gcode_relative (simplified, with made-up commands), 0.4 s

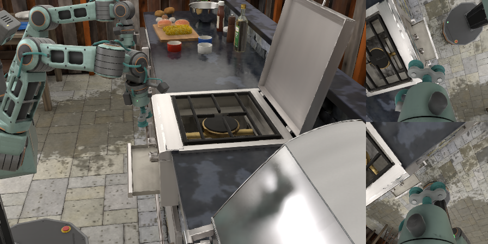R 504 -396 1126, 15 2 -99, -48 -87 -9, 40. L 532 33 1165, -1 -20 -98, -71 69 -13, 40. Camera 311 -1402 1682, 26 84 -48, 96 -30 0

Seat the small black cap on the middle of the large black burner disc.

T1 G91 G1 X7.4 Y-8.9 Z-3.5 A0.0 B-1.8 C-1.5 S40.0
